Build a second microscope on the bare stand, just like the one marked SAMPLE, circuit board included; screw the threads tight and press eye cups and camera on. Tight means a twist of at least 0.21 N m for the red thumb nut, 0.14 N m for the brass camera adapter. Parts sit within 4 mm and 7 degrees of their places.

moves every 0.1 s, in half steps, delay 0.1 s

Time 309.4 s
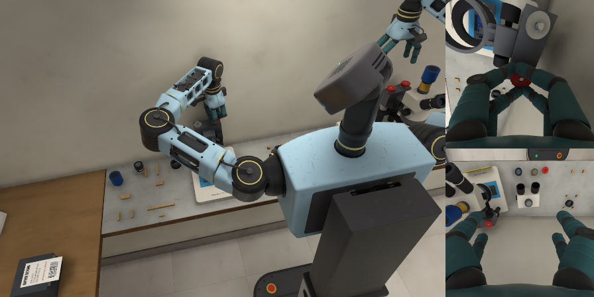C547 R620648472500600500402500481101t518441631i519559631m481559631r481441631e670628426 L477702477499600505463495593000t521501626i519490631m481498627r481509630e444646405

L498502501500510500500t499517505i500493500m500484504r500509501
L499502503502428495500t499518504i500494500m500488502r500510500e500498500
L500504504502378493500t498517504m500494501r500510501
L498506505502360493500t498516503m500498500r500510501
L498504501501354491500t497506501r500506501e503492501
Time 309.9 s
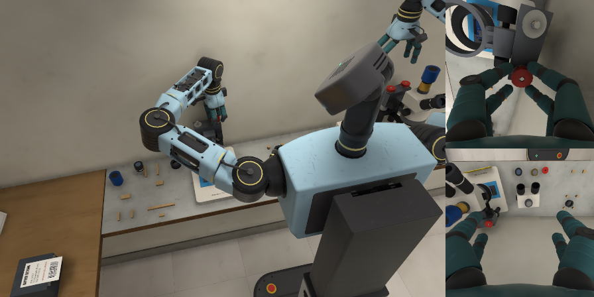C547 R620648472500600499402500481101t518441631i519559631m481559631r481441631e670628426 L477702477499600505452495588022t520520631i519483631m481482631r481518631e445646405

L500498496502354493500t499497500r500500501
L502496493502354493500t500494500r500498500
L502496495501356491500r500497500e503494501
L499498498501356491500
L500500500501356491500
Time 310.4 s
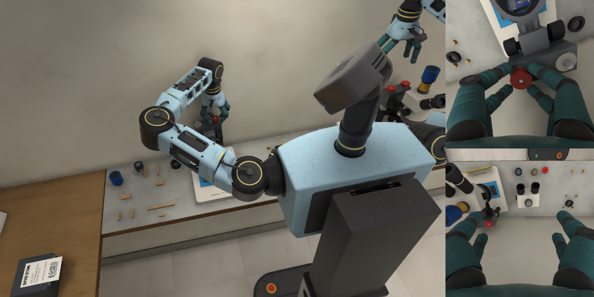C547 R620647472500600500402500481101t518441631i519559631m481559631r481441631e670628426 L477702477499600506401498515021t518519631i519482631m481482631r481519631e445645405

L499500498501354491500e503492503
L499498498501354491500
L500498496502356493500
L500498496500356494500e505490502
L501500497502356493500
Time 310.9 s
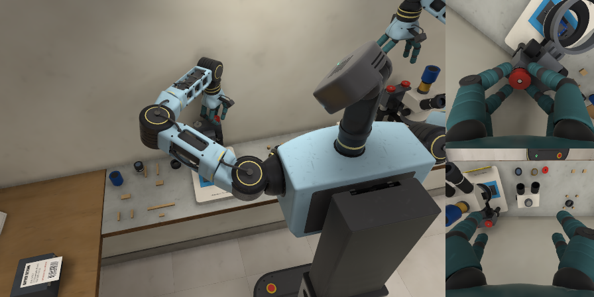C547 R620648472500600499402500481101t518441631i519559631m481559631r481441631e670628426 L477702477499600506436504424020t519518631i519482631m481482631r481518631e445643404

L499498498501354491500t500494500i500505500m500505500r500495500
L499500498501354491500e503492501
L499498498502380493500t500494500i500505500m500502500r500495500
L499498498500422496500t500498499i500501499m500502499r500499499
Lt500493496i500511495m500512495r500489495
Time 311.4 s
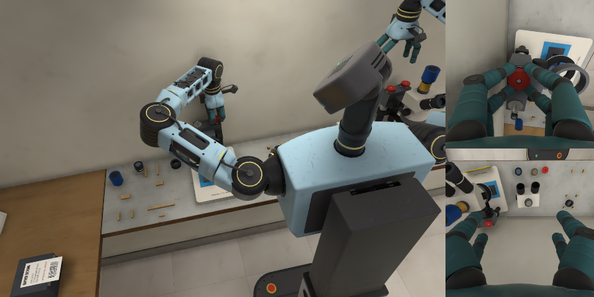C547 R620648472500600500402500481101t518441631i519559631m481559631r481441631e670628426 L477702477499600505529505404010t519512631i519487631m481485631r481514631e445642404

Lt500486492i500521489m500523489r500479489
Lt500480489i500529482m500532481r500471482
Lt500477486i500535474m500538472r500465474
L502496495503508501500m500533475
L502496495501546504500t498486492i500530478m500529479r500469478
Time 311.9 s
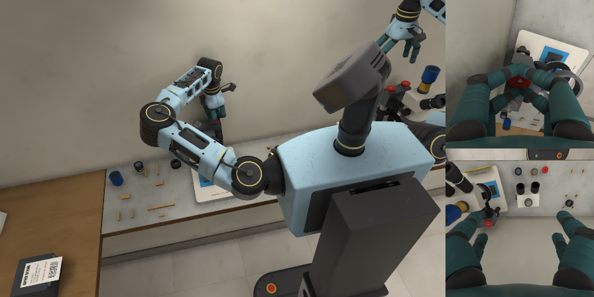C547 R620648472500600499402500481101t518441631i519559631m481559631r481441631e670628426 L476702478499600505544505410000t520498624i519494628m481496627r481506628e446642405

L504498494500592506500t498491496i500528481m500523485r500473482
L504498494499626509500t498493497i500525484m500518488r500476485e501504502
L504498494499642509500t498496499i500523487m500515491r500480489
L504498492499646509500t498500501i500518491m500510495r500485493
L504500492497646510500t498503502i500514493m500505498r500489495e501504504
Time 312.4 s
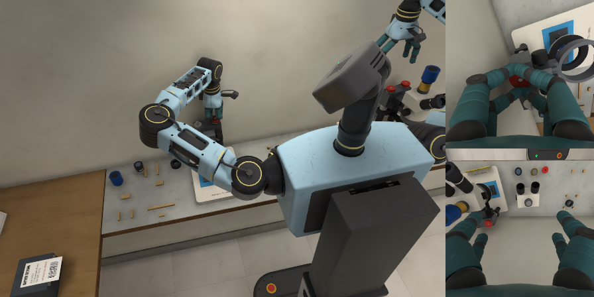C547 R620648472500600499402500481101t518441631i519559631m481559631r481441631e670628426 L476702478499600506478506403000t521497624i519491630m481499626r481506629e445642404

L504500492497646510500t498506504i500511495m500502500r500492497
L502500493497648510500t498507504i500509496m500499501r500495498
L502502493497648510500t498508505i500507497m500498501r500497499
L502502493499648509500t498509505i500505498m500497502r500498499e502504506
L500502494499646509500t498509505i500504498m500496502r500499499
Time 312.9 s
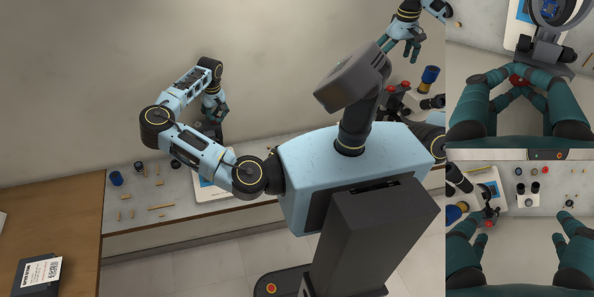C547 R620648472500600499402500481101t518441631i519559631m481559631r481441631e670628426 L477702478499600506409502458000t521499625i519489631m481497628r481508630e445644404

L500502494499646509500t498510505m500495502r500499499
L498504494499646509500i500503499r500499500
L496504495499648509500m500495502e501504502
L495504498499648509500m500496502r500499499
L495504498499648509500t498508504i500502499
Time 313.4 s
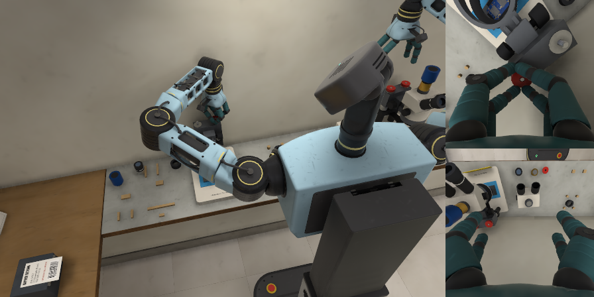C547 R620648472500600500402500481101t518441631i519559631m481559631r481441631e670628426 L477702477499600505422496563000t521501627i519489631m481493629r481511631e445645405

L496504500499646509500t498510504i500500499m500495501r500501499
L496504501500632506500t498514504i500496499m500493501r500504500e498508501
L498504501501556504500t498516504i500494500m500491501r500507500
L499504503501470497500t499517505i500494500
L500502504502400495500t499518505r500508501e503494501
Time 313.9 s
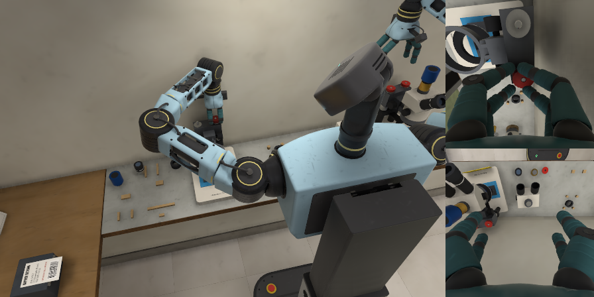C547 R620647472500600500402500481101t518441631i519559631m481559631r481441631e669628426 L477702476499600505490495599005t520505627i519485631m481485631r481513630e444646404

L498504507502368493500t499519505r500508501
L496506506503358490500t498518505r500509502
L495508504501354491500t498515503r500510502e503494503
L497500499503354490500t499499500r500502501e503490501
L500496494502354493500t500493499r500498500
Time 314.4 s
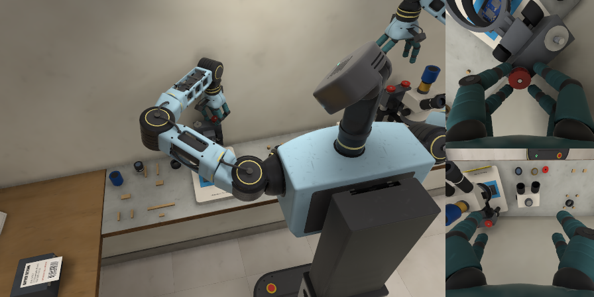C547 R620648473500600499402500481101t518441631i519559631m481559631r481441631e669628426 L476703478499600505415496553029t519527633i519482631m481482631r481521631e445646405

L502496493502356493500t500492499
L501498497501356491500
L500500500503356490500e503494503
L500500500503354490500r500499500
L499498498502354493500
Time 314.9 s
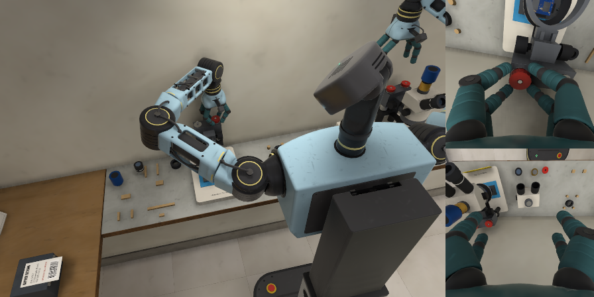C547 R620648472500600500402500481101t518441631i519559631m481559631r481441631e670628426 L477702477499600506406501465021t519519632i519482631m481482631r481519631e445644405

L500498496501356491500e503492501
L500498496501356491500
L501498497503356490500t500494500i500505500m500505500r500495500
L499500498502354493500e504488500
L499500498502370493500t500494500i500505500m500505500r500495500
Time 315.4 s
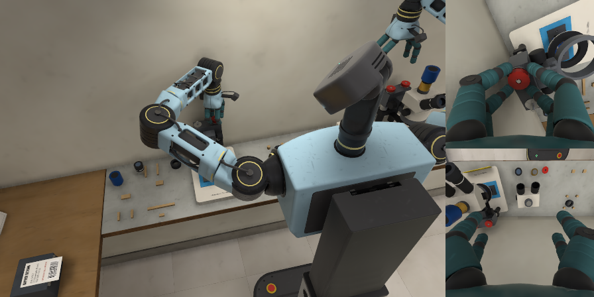C547 R620648472500600500402500481101t518441631i519559631m481559631r481441631e670628426 L477702477499600506490506401016t519516632i519484631m481484631r481516631e445643404

L499500498501446497500t500498499i500501499m500502499r500499499
L500498496501532502500t500492496i500511495m500512495r500489495
L500498496500602504500t500485493i500522489m500522489r500478489
L500498496498634507500t500480489i500531482m500532481r500468481e498508501
L501498497499644509500t500480488i500532478m500534477r500468478
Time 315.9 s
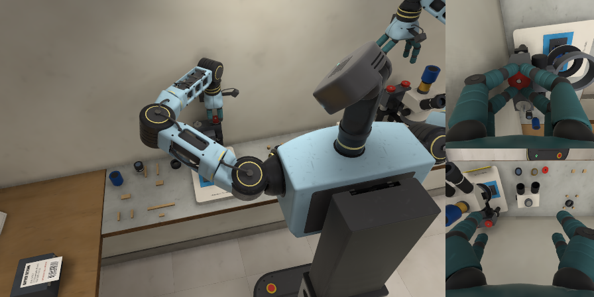C547 R620648472500600499402500481101t518441631i519559631m481559631r481441631e670628426 L476703477499600506498506400000t519506628i519492629m481492629r481507628e445643404

L503496497499646509500t499483490i500529481m500529480r500473482e501502504
L502496495499646509500t498488493i500524485m500523485r500477486
L502496495499646509500t498492496i500520489m500518489r500481489
L502496495499646509500t498494498i500516492m500515492r500485492e501504504
L502496495499644509500t498496499i500513494m500512494r500487494
